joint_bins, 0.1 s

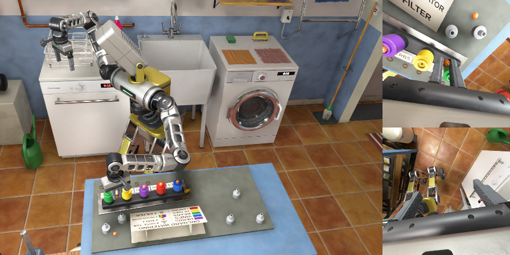R joints 19 133 17 111 -35 104 -152, 251 -316 418, 0 0 -100, 0 -100 0, 110. L joints 63 56 -52 93 -105 106 -77, 469 333 133, 1 0 -100, 95 -30 1, 15. Torso joints 389. Base. Camera 991 1098 1316, -60 -46 -65, -66 75 8

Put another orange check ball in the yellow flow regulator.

128 128 128 128 128 128 128 255 125 136 130 142 133 128 135 23 128 128 128 128
